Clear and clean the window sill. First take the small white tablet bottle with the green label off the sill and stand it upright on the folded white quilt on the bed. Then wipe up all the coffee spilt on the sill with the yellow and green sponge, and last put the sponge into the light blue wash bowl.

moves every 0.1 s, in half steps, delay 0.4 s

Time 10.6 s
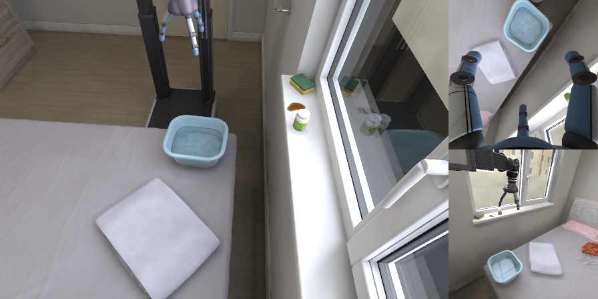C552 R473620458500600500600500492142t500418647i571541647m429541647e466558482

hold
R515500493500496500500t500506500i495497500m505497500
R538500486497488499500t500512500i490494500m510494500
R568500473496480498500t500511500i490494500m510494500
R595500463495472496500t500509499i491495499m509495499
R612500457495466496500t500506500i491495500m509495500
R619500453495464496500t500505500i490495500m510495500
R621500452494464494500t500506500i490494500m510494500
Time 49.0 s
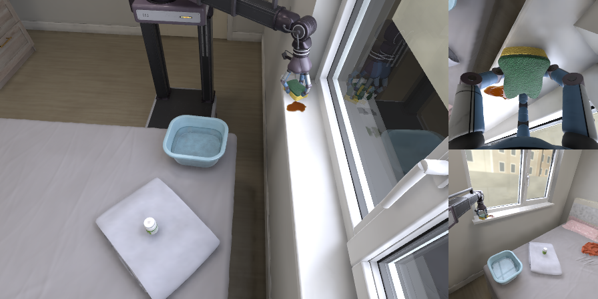C552 R581680468511598485599490503056t500464647i530518646m468518647e555620493

R505500492500450500500
R505500492500450500500
R504500491500450500500t500504499i495496499m506497499
R503500489500450500500t500505499i494496499m507497499
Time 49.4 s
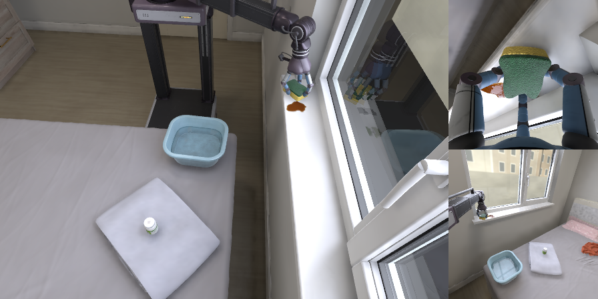C552 R581680467514598488597489523058t500464647i532519647m467518647e554620491

R502500487500450500500
R502500485500450500500m507497499
R501500483500450500500t500504499i495496499m506497499
R502500480500450500500t500503499m505498499
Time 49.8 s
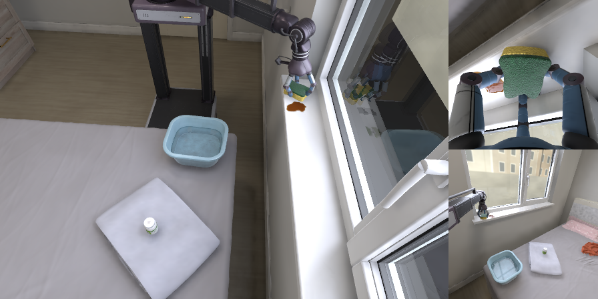C552 R582680466516598492586489549059t500464647i532519647m466519647e553620488

R502500480500452500500i496497499m504498499
R499500472500462500500t500502500
R498500462t500503500
R496500448t500504499i494495498m506496499
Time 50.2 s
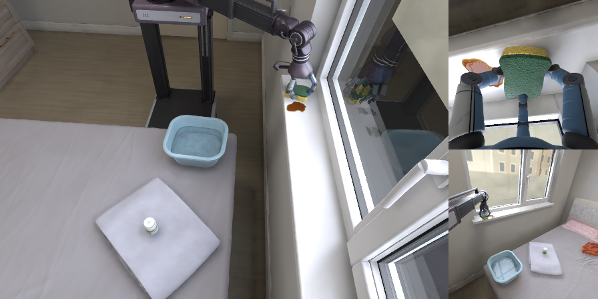C552 R582680464518598497569490571057t500464647i532519647m468518647e553620484

R497500438t500505499i493495498m507496499
R495500430
R496500428i494496499m506496499
R494500429t500503499i495496499m504496499
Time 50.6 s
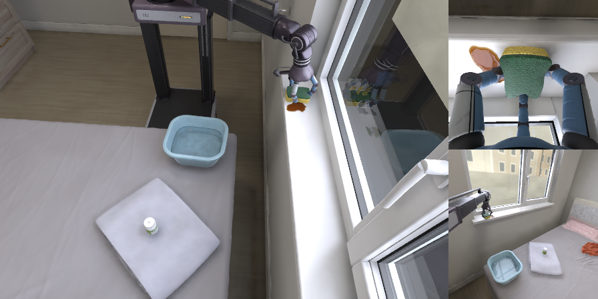C552 R582680460518598501554489584059t500464647i532520647m467519647e553620478

R496500432i496497499
R494500440t500502500m503497500
R496500451m504497499
R491500470t500504500i494496499m505496499
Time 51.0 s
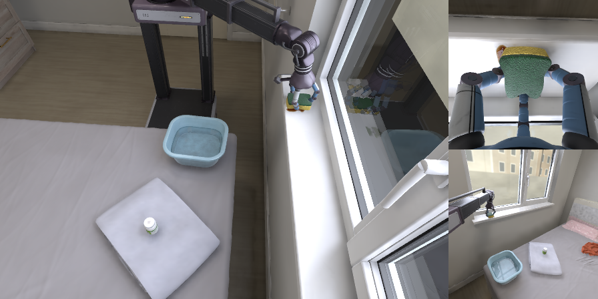C552 R581680449518598501553489584057t500465647i532519647m469520647e553620468

R484500489t500504499
R484500512
R489500532t500503499i495496499m504496499
R497500549t500502499i497497499m504497499
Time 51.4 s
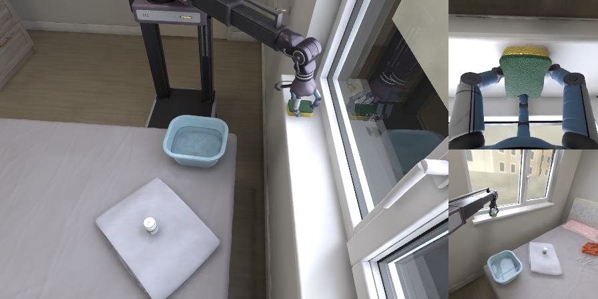C552 R581680440518598501553489584058t500464647i532519647m468520647e553620459

R502500560
R503500566i496497499
R504500568t500507499i493495498m509496498
R506500567t500510498i489493497m513494497
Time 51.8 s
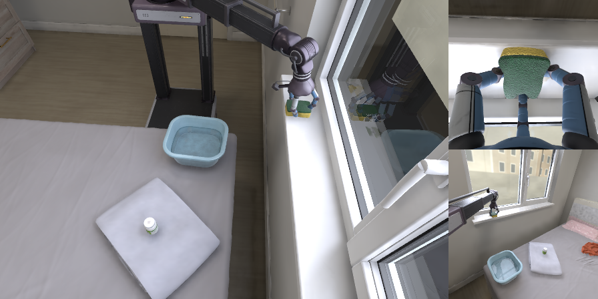C552 R579680441518598501553489584057t500464647i531519647m467518647e551620459

R505500565t500510498i488493497
R504500561t500508498i491495498m510495498
R504500556t500505499i495497499m506498499
R504500545t500503499i497498499m504499499
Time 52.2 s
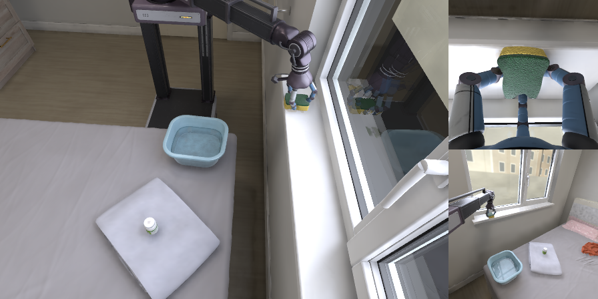C552 R579680452518598501553490584057t500464647i531518646m467518647e551620469

R504500533t500502500i498499500m503499500
R504500521i498499500m503499500
Rt500503500i498499500m503499500
hold
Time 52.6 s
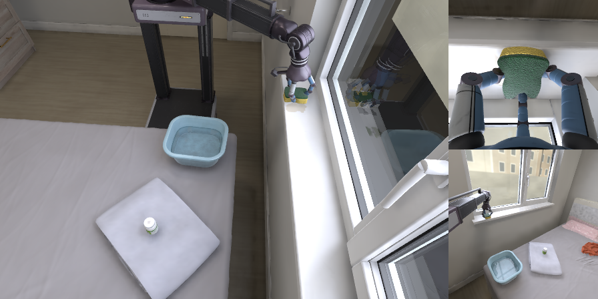C552 R580680462518598501553490584052t500466646i528516646m470516646e551620478

R499500503t500503499i498499499m504499499
Rm504499499
hold
R501498502t500505499i496497499m506498499
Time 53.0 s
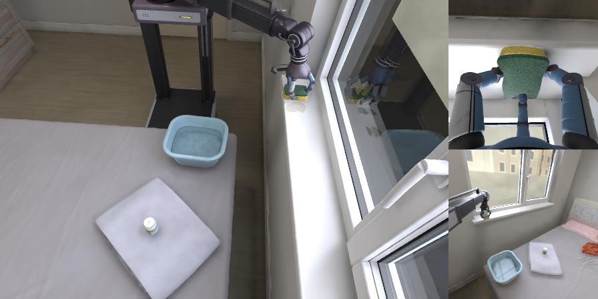C552 R580680465518598501553490584056t500463647i530518647m468517647e551620482

R501490502t500508499i492495498m510495498e500490500
R501480502t500510498i489493497m512494497e500480500
R501476502t500509498i490494497e500478500
Rt500505499i493496499m507497499
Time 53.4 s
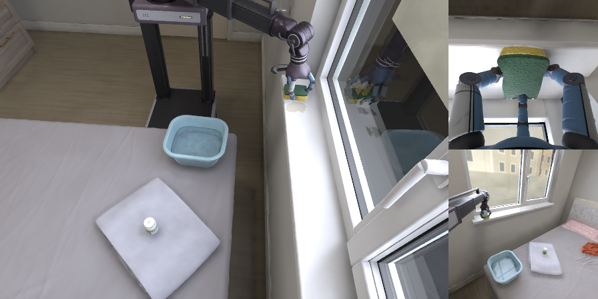C552 R580680465518598501553490584059t500463647i532519647m466518647e551620482

Rt500503499i496497499m504498499
Ri497498499m503499499
Rt500502499i497498499m503498499
Rm503498499
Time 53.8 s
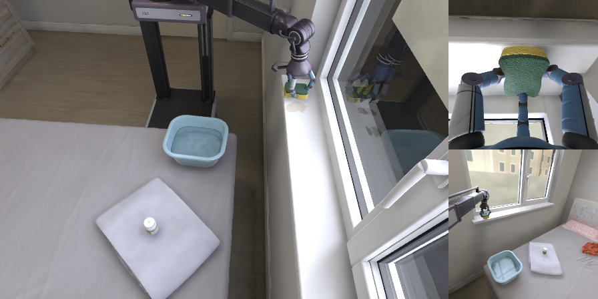C552 R580678466518598501553489584052t500466646i529517646m470517646e551617482

Rt500503500i497498500
Rt500503500
R482500502t500505499i495496499m505497499
R457500503
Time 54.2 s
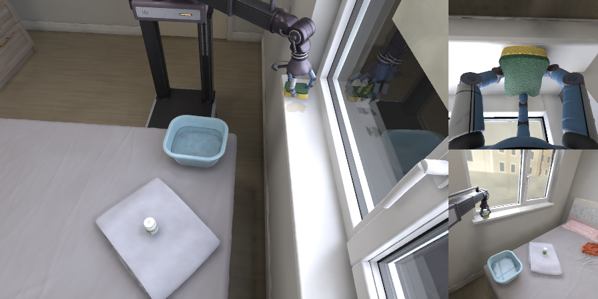C552 R580677466518598501553489584057t500464647i531519647m469518647e551617482

R424500507t500505499i494496498m504498499
R398500509t500504500i495497499
R380500510t500503499
R371500511t500503499i496498499m503498499
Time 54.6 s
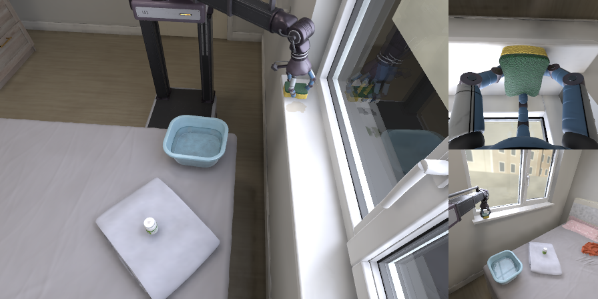C552 R579677466518598501553489584058t500463647i533519647m468518647e551617482

R369500512
R369500512
R369500512t500506499i492495498m507496499
R368500510t500508498i490494497m510494498
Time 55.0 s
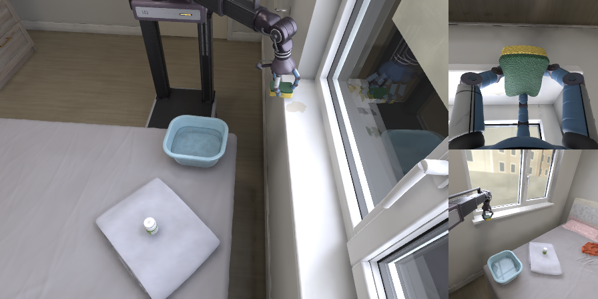C552 R563677467518598501553489584058t500463647i532519647m468519647e537617484

R369500512t500509498
R369500512t500507499i492495498m508495498
R369500512t500505499i494496499m505497499
R368500510t500503499i496497499m504498499
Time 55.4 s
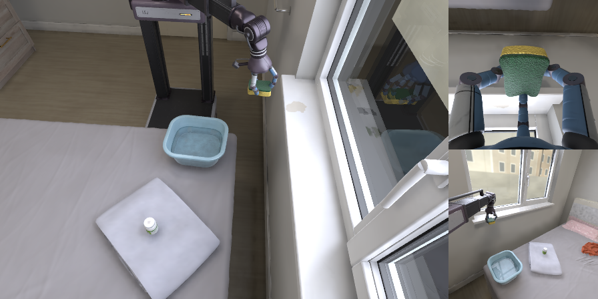C552 R541677469518598501553489584058t500463647i532519647m468519647e517617488

R368500510t500502499m503498499
R369500512i497498499
R369500512m503498499
R369500512t500503500
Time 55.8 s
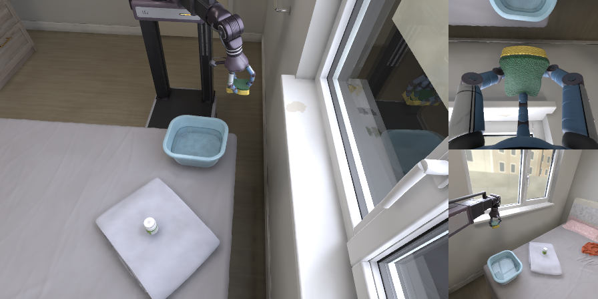C552 R519677471518598501553489584054t500465647i530518647m470518647e497617491

R371500511
R378500511t500505499i494496499m505497499
R396500510m506497499
R418500508
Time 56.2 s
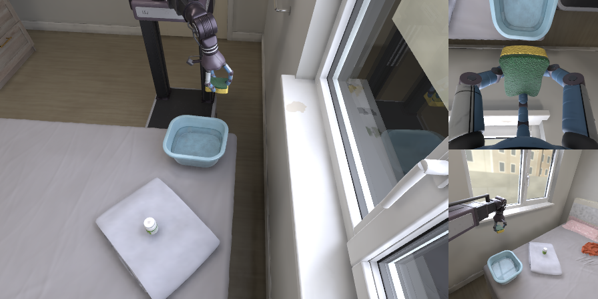C552 R497677473519598501553489584058t500463647i532519647m468518647e478617494

R447500505m505497499
Rt500504499i495497499
Ri496497499m504498499
Rm503498499
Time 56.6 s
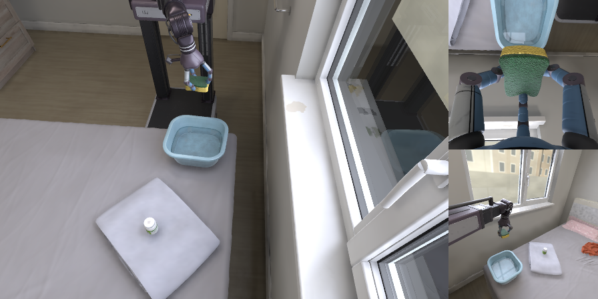C552 R477677474519598501553489584057t500463647i532519647m468518647e460617498

Rt500503499i496498499
hold
R500500500t500505499i495497499m505497499
R500504500t500507499i492495498m508495498
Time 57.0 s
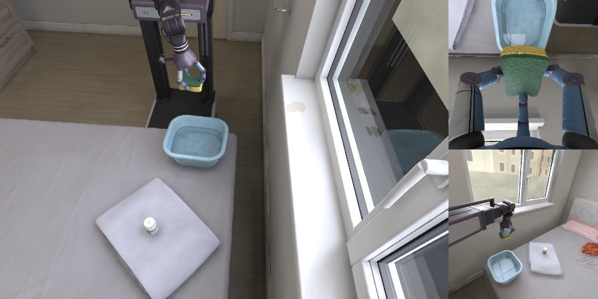C552 R472677475518598501553489584058t500463647i532519647m468519647e455617498

R500510500t500509499i490494498m510494498e499510498
R500518500e499518498
R500526500t500505499i493495498m507496498e499528498
R500536500i495496499m505497499e499536498
